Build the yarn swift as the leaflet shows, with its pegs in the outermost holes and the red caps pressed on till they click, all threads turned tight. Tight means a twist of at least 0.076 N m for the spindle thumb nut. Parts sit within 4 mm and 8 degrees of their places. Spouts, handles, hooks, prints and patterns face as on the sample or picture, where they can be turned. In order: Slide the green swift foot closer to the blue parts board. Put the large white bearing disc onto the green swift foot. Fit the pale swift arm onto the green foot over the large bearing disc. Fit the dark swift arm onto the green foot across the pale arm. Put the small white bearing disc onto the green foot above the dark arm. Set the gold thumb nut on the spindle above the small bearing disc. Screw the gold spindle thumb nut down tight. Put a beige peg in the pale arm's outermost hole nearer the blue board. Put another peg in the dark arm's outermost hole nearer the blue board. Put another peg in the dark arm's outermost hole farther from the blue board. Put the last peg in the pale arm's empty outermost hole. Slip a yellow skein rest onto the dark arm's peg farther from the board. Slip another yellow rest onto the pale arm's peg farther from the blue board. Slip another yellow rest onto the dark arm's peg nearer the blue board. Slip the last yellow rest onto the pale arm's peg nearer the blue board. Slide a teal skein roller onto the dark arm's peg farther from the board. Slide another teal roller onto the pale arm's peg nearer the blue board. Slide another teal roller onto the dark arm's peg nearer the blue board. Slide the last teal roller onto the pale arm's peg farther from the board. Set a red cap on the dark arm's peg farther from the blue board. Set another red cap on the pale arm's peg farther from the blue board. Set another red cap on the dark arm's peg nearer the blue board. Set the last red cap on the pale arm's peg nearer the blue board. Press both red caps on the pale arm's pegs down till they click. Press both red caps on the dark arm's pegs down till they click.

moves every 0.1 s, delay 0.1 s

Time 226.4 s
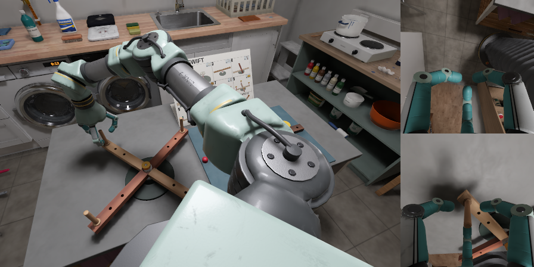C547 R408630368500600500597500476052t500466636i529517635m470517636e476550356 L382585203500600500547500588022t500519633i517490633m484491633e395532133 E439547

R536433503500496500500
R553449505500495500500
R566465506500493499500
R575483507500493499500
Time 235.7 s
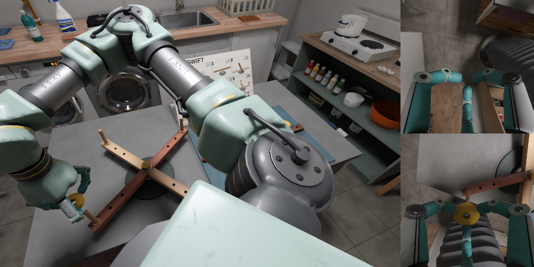C547 R425612295500600500597500522043t500470633i525513632m474513633e467538350 L382585203500600500547500588022t500519633i517490633m484491633e395532134 E439547

Ri498499499m502498499
hold
hold
R502506501
R503514501
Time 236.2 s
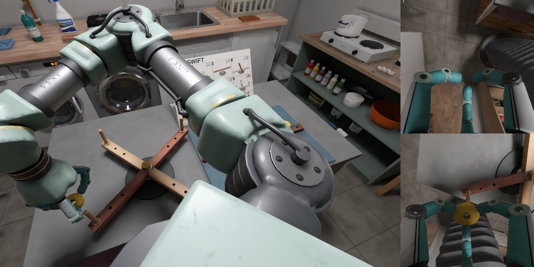C547 R425612295500600500597500523043t500470633i526513632m474513633e467538350 L382585203500600500547500588022t500519633i517490633m484491633e395532134 E439547

R504526501499500501500
R505534501
R505533501
R504528501
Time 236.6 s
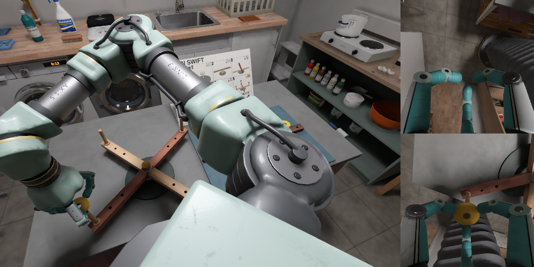C547 R425619296500600499597500523043t500470633i526513632m474513633e467542350 L382585203500600500547500588022t500519633i517490633m484491633e395532134 E439547

R502524500
R502523500
R501527500
R502531500
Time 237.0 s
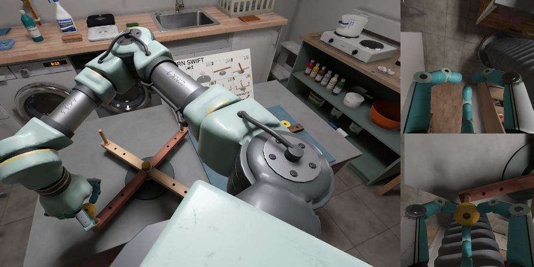C547 R426627296500600499597501523043t500470633i526513632m474513633e466548350 L382585203500600500547500588022t500519633i517490633m484491633e395532134 E439547

R501535500
R502536500500500501500
R502531500
R501524500
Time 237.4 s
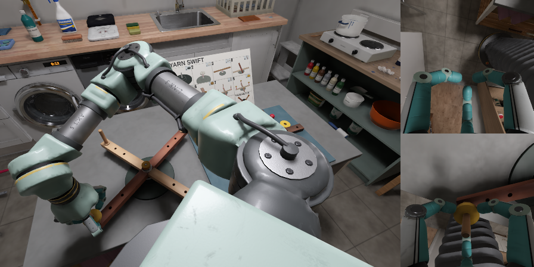C547 R425638296499600499597501523043t500470633i526513632m474513633e465555350 L382585203500600500547500588022t500519633i517490633m484491633e395532134 E439547

R502514500
hold
hold
hold
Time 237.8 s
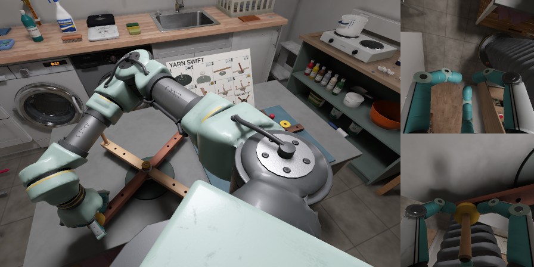C547 R426643296499600499597501523043t500470633i526513632m474513633e465559349 L382585203500600500547500588022t500519633i517490633m484491633e395532134 E439547

hold
hold
R501499501
R502499502
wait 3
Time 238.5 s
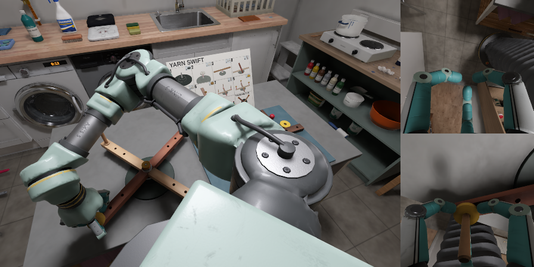C547 R426643296499600499597501523043t500469633i525513632m474513633e465559350 L382585203500600500547500588022t500519633i517490633m484491633e395532134 E439547

Ri498499500m502500500
Rt500501500i499500500m501500500
Rt500499500i501500500m499500500
Rt500498500i502501500m498501500
Rt500496501i503502501m497502501
Rt500496503i504502503m496502503
Ri503502502m497502502
R501499500t500499501i502502501m499502501
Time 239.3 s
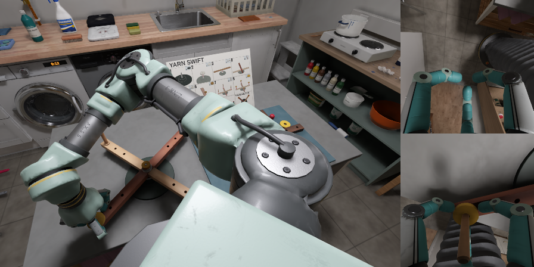C547 R426643296499600499597501523053t500464636i529515635m470515635e466559350 L382585203500600500547500588022t500519633i517490633m484491633e395532134 E439547

Rt500501500i501502501
Rt500501499
R501498500t500501500
R501493500500500499500m500501500
R501486500
R501482500
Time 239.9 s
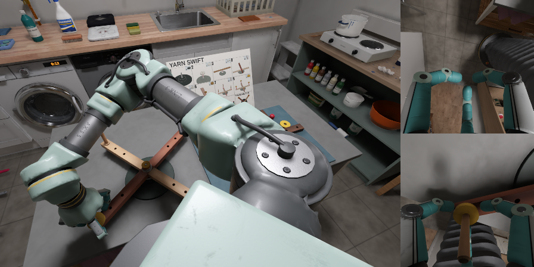C547 R426642296499600499597501523053t500466636i530517636m470517635e465558350 L382585203500600500547500588022t500519633i517490633m484491633e395532134 E439547

R502481500
R502486501
hold
hold
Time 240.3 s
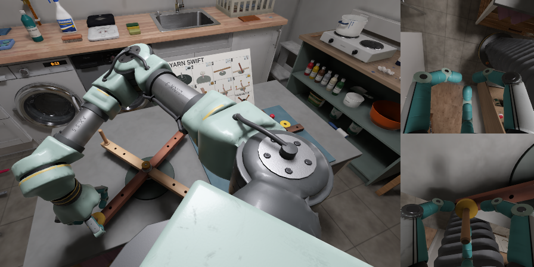C547 R426637296500600499597500523053t500466636i530517636m470517635e466555350 L382585203500600500547500588022t500519633i517490633m484491633e395532134 E439547

R502498500
R502499500501500500500
hold
hold
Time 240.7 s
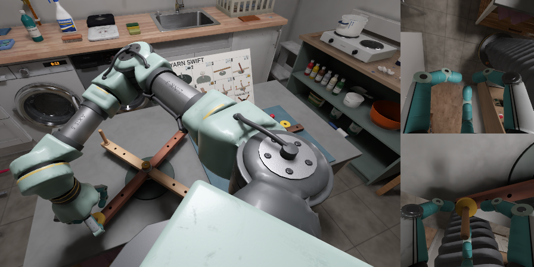C547 R426637296500600500597500523053t500466636i530517636m470517635e466555350 L382585203500600500547500588022t500519633i517490633m484491633e395532134 E439547

R501499500500500500500t500494502i498500501m502499501
Rt500497502
Rt500494502
Rt500494502i499499501m502499501
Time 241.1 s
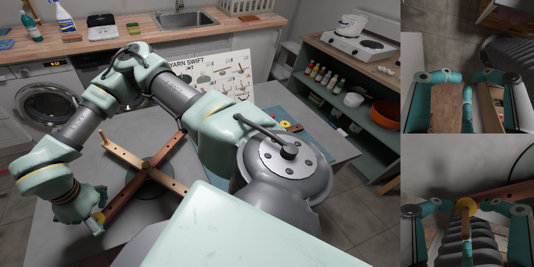C547 R426637296500600500597500523054t500461638i529517637m471516636e465555350 L382585203500600500547500588022t500519633i517490633m484491633e395532134 E439547

Rt500494502i499499501
Rt500494502i499499501
Rt500494501i499499501m502499501
Rt500493501i499499501
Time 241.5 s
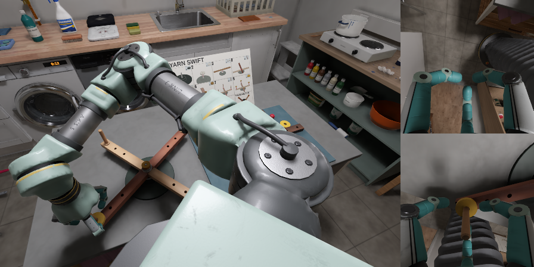C547 R426637296500600500597500523057t500454640i528516638m473516637e465555350 L382585203500600500547500588022t500519633i517490633m484491633e395532134 E439547

Rt500494501i499499501
Rt500494500i498499501m502499501
Rt500495500
Rt500495500
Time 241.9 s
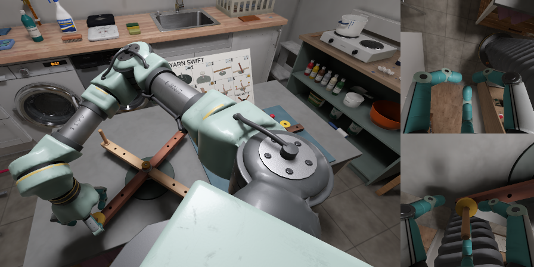C547 R426637296500600500597500523060t500446641i527515639m474515638e465555350 L382585203500600500547500588022t500519633i517490633m484491633e395532134 E439547

Ri499500501m501500501
Rt500498500m500500501
R502498500t500491501i504502505m495503505
R502492501i505503504
R504485502500501500500t500492501i505503504m495503504
R514476509500503500500t500493501i505503504m494503504
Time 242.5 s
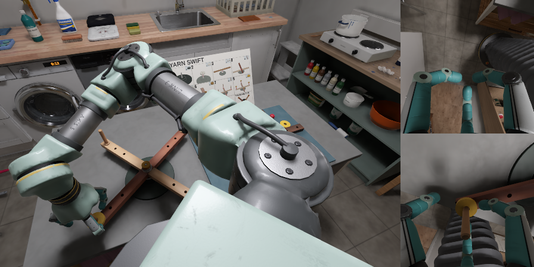C547 R426637296500600500597500523071t500436642i529517643m471517643e465555350 L382585203500600500547500588022t500519633i517490633m484491633e395532134 E439547

R526472517500506500500t500493501i504502503
R542477528500510500500t500493501e541481527
R554486536500513500500t500492500e556488534
R563495541500515500500t500492500
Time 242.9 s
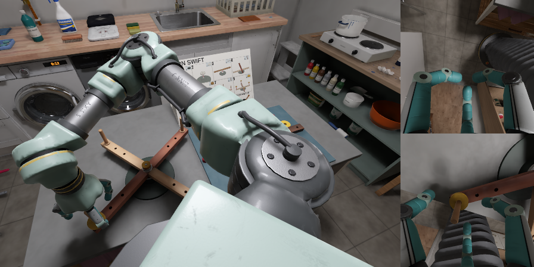C547 R433629301500600500599500517086t500425643i534520647m466519647e476549357 L382585203500600500547500588022t500519633i517490633m484491633e395532134 E439547

R566501543500515500500t500491499
R567504543500515500500t500491498
R566505543500515500500t500491498
R566504543500516499500t500491497
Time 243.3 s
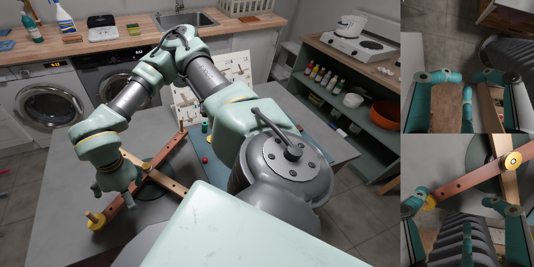C547 R452631314499600500600501501094t500414642i534520647m466520647e499551366 L382586203500600500547500588022t500519633i517490633m484491633e394532134 E439547

R566504543500516499500t500492497
R567504543500516499500t500491496
R566504543500516500500t500492496
R566505543500515500500t500492496
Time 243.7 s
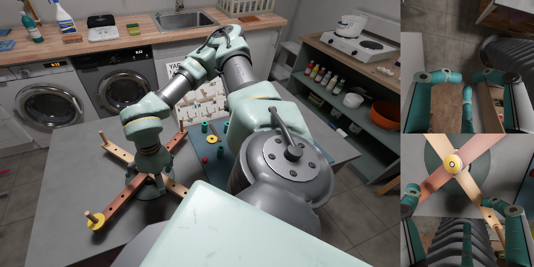C547 R471632327500600499599500485102t500402638i534520647m466520647e528553369 L382586203500600500547500588022t500519633i517490633m484491633e394532134 E439547

R566505543500515500500t500493496
R566505543501515500500t500493495e597513470
R566504543501516499500e592515462
R566504543501516499500t500498498
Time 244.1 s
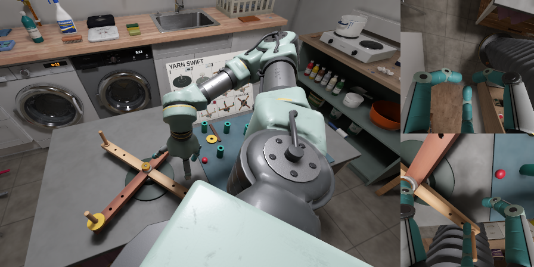C547 R488634339499600499596500471108t500394633i534520647m466520647e551555364 L381586203500600500547500588022t500519633i517490633m484491633e394532134 E439547

R566504543500516499500
R566504542500516500500
R566505543500516500500t500501501e556510454
R566504543501516500500e548507456
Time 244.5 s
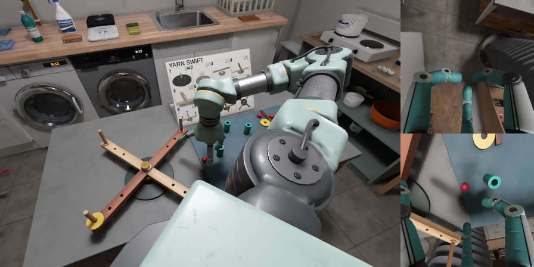C547 R507634352500600499590500456109t500392631i534520647m466520647e576558351 L381585203500600500547500588022t500519633i517490633m484491633e394532134 E439547

R566504543501516500500e539506460
R566504543501516499500e531503466
R566505543500515499500e525502471
R566504543500515499500e519502476
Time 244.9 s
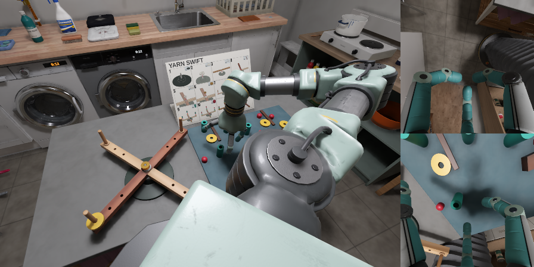C547 R529636367500600500580500440108t500393632i534520647m466520647e591561336 L381585203500600500547500588022t500519633i517490633m484491633e393532134 E439547

R566504543500515500500
R566504542501516500500
R566504542501516500500
R566504542501516499500e502503497
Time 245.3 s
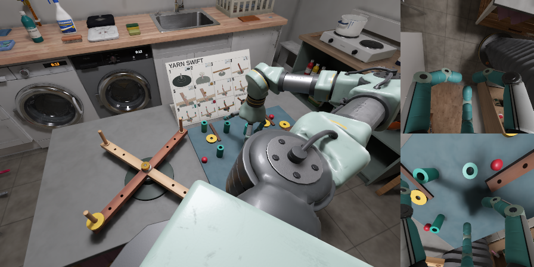C547 R546638379500600499571500429108t500393632i534520647m466520647e595561331 L381585203500600500547500588022t500519633i517490633m484491633e393532134 E439547

R566504543501516499500
R565504543500516499500
R565504543500516500500
R565504542501515500500e484505521
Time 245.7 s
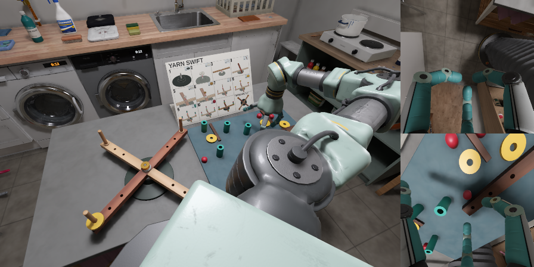C547 R568640394500600499556499417108t500393632i534520647m466520647e594561332 L381585203500600500547500588022t500519633i517490633m484491633e393532134 E439547

R564504542501515500500e478508526
R558506537501514499500
R549508531501512499500
R536510522501508499500
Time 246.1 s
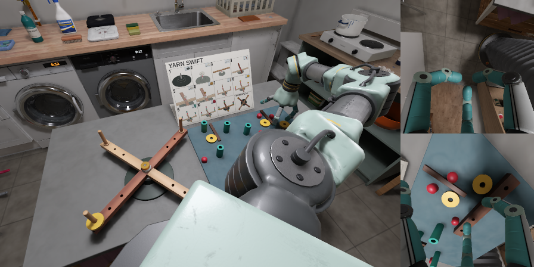C547 R585642405499600499544499410108t500393632i534520647m466520647e589563338 L381585203500600500547500588022t500519633i517490633m484491633e393532134 E439547

R523509514501505499500
R513506507
hold
hold
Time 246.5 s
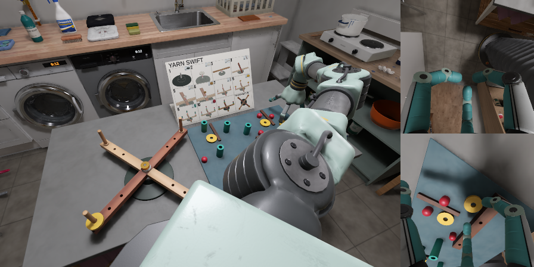C547 R594645411499600499538499407108t500393632i534520647m466520647e582566344 L381585203500600500547500588022t500519633i517490633m484491633e393532134 E439547

hold
hold
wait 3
R499498497
hold
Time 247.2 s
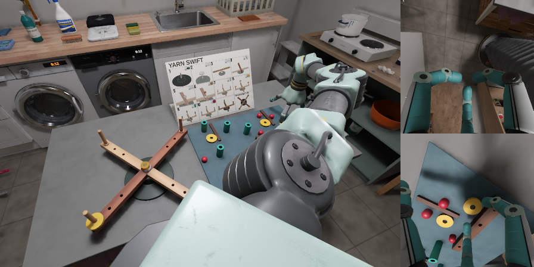C547 R594645411500600500537500407108t500393632i534520647m466520647e581566345 L381585203500600500547500588022t500519633i517490633m484491633e393532134 E439547

hold
hold
hold
R500503498t500497498
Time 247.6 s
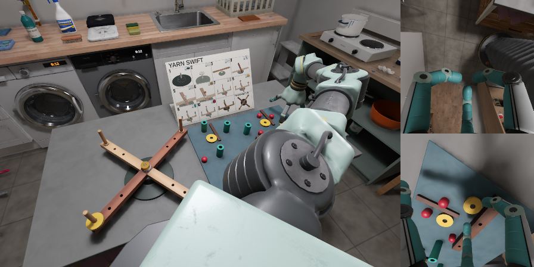C547 R594645411500600500537500407108t500393632i534520647m466520647e582566345 L381585203500600500547500588022t500519633i517490633m484491633e393532134 E439547

R500509498
R500515498
R500518498
R500516499
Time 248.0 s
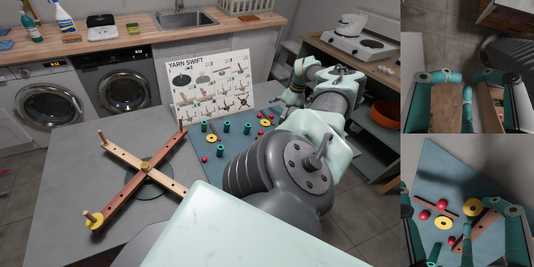C547 R594648410500600499537499407110t500390630i534520647m466520647e581567345 L381585203500600500547500588022t500519633i517490633m484491633e393532134 E439547

R500513499
hold
hold
hold
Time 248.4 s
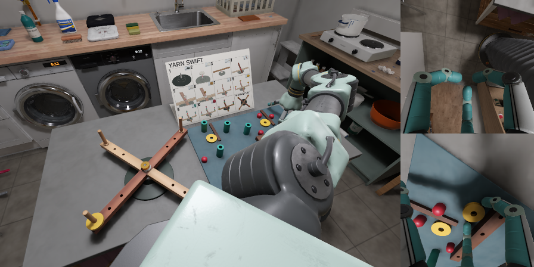C547 R594653410500600499537500407110t500390630i534520647m466520647e579570346 L381585203500600500547500588022t500519633i517490633m484491633e393532134 E439547

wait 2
Ri498499500m504498501
Ri500500499m505498501
Ri497498501m507496498
Rm501499499
Rm504498501
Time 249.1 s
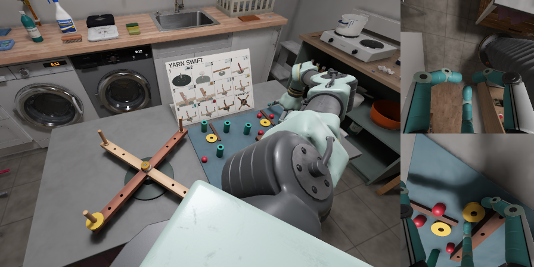C547 R594653410500600499537500407107t500390630i533519647m470518647e579570346 L381585203500600500547500588022t500519633i517490633m484491633e393532134 E439547

Ri498499501m503498501
Rm507496498
Rm508495497
Rm508496497
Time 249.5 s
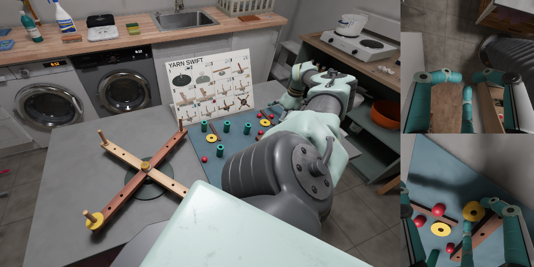C547 R594652411500600500537499407103t500390630i532518648m473515647e579570346 L381585203500600500547500588022t500519633i517490633m484491633e393532134 E439547

Rm509497497
Rm510498497
Rm509499497
Rm507500498
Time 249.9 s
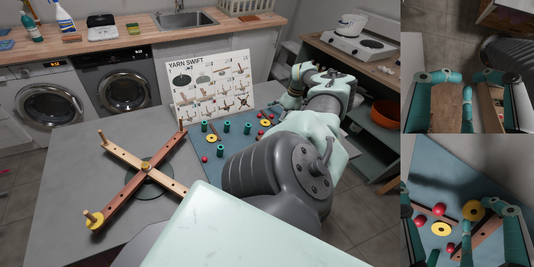C547 R594652411500600500537499407100t500390630i533519648m477512645e579570346 L381585203500600500547500588022t500519633i517490633m484491633e393532134 E439547

Ri496498500
R501499499m506501499
R501493499
R499486498
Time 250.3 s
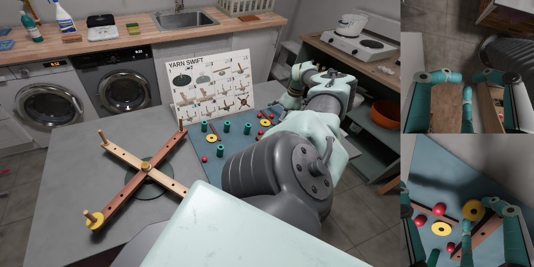C547 R594652411500600499537499407100t500390630i534519649m477512645e579570346 L381585203500600500547500588022t500519633i517490633m484491633e393532134 E439547

R491472496i495497499
R481461494e521476484
R463456491e522475484
R447459487e519478485
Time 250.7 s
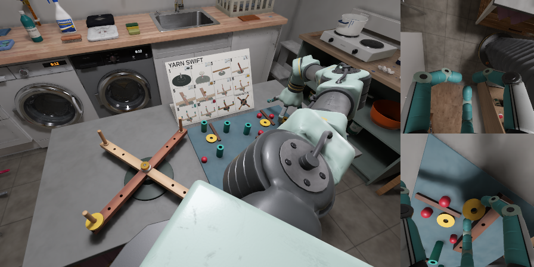C547 R591645410500600499537500407100t500390630i535518649m478512645e582566344 L381585203500600500547500588022t500519633i517490633m484491633e393532134 E439547

R433466485e513485489
R426474483
R423479483
R423481483
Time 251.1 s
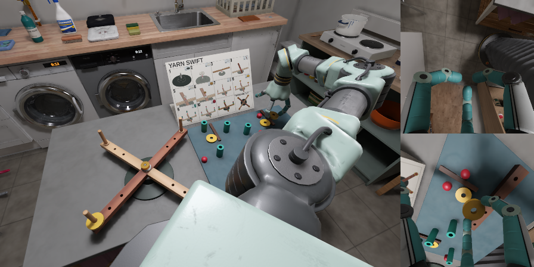C547 R569635406500600500537500407100t500390630i535518649m478512645e588560340 L381585203500600500547500588022t500519633i517490633m484491633e393532134 E439547

R423482483
R423482482e485498515
R422482482
R422482482500501501500
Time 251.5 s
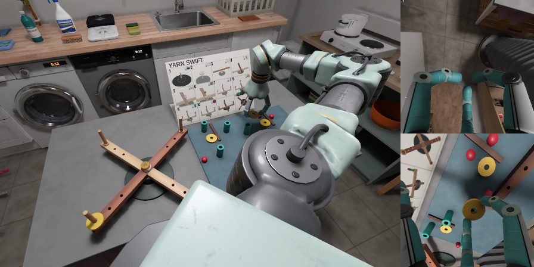C547 R548631401500600500537500407100t500390630i535518649m478512645e586558342 L381585203500600500547500588022t500519633i517490633m484491633e393532134 E439547

R422482483
R422482482
R422482483
R423482482
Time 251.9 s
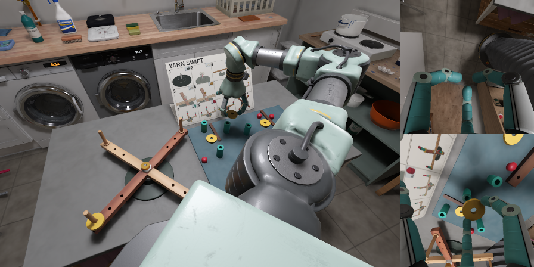C547 R525626397500600500537500407100t500390630i535518649m478512645e578557349 L381585203500600500547500588022t500519633i517490633m484491633e393532134 E439547

R423482482500500500500
R423482482
R422482482
R422482483
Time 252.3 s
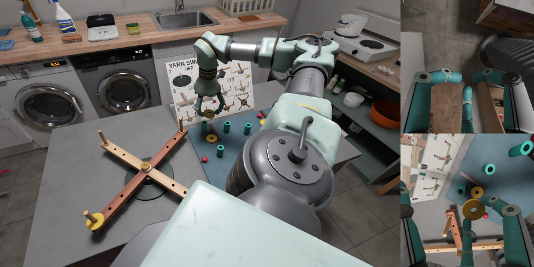C547 R502621392500600500536500407100t500390630i535518649m478512645e566555357 L381585203500600500547500588022t500519633i517490633m484491633e394532134 E439547

R422482483
R423482482
R423482482e431486517
R423482482e427486514
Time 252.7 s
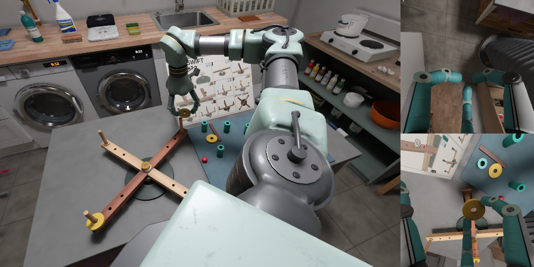C547 R478616387500600500536500407100t500390630i535518649m478512645e548552365 L381585203500600500547500588022t500519633i517490633m484491633e394532134 E439547

R422482483e427483509
R423482482e425485505
R422482483e424487500
R423482482e421491496
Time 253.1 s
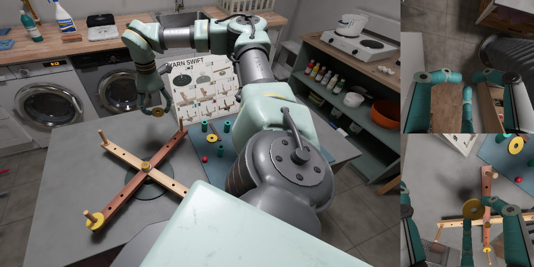C547 R455611382500600500537500407100t500390630i535518649m478512645e527547369 L382585203500600500547500588022t500519633i517490633m484491633e394532134 E439547

R423482483500501501500e421491491
R423482482
R423483482
R424485483
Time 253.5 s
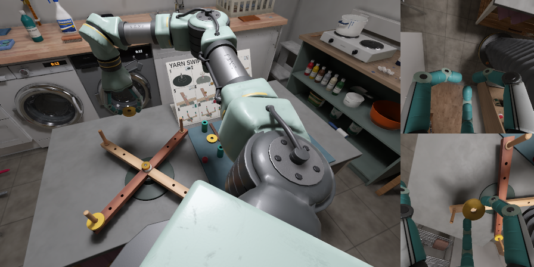C547 R432606377500600499536499407100t500390630i535518649m478512645e505544367 L382585203500600500547500588022t500519633i517490633m484491633e394532133 E439547

R431492484
R442502486
R460510490
R477514494
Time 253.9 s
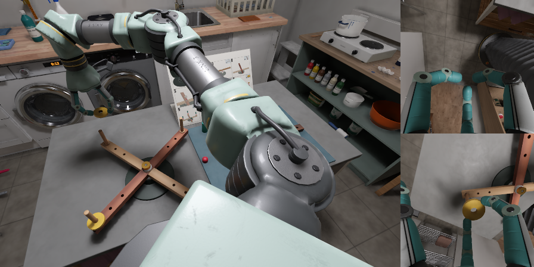C547 R411604373500600499536499407100t500390630i535518649m478512645e483542360 L382585203500600500547500588022t500519633i517490633m484491633e395532134 E439547

R491511498
R498506499
hold
hold
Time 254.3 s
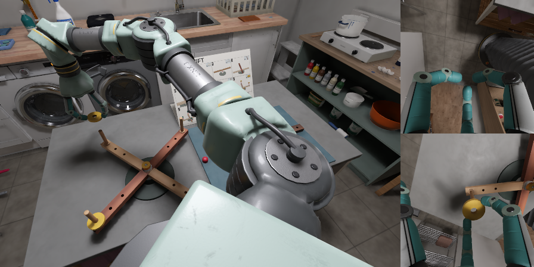C547 R407608372500600500536500407100t500390630i535518649m478512645e476545356 L382585203500600500547500588022t500519633i517490633m484491633e395532133 E439547

hold
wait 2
R502499500
R503499501
hold
